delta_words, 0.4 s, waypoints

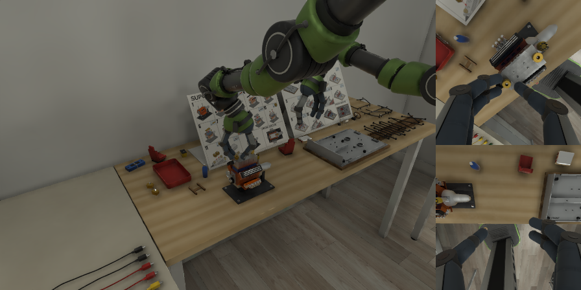R 295 410 894, 0 100 0, 79 0 61, 65, tips 0 -42 145, 12 40 146, -12 40 146. L 49 479 776, -2 100 3, 95 3 -30, 18, tips 0 18 146, 12 -18 147, -12 -17 147. Base. Camera 1421, -1 50 87, 100 3 0

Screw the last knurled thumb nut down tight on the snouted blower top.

R left 1 away 1 tipaway 0 open 1t500500500i500500500m500500500 L down 2 away 1 cw 1 close 3t500498500i500504500m500503500 B500500500
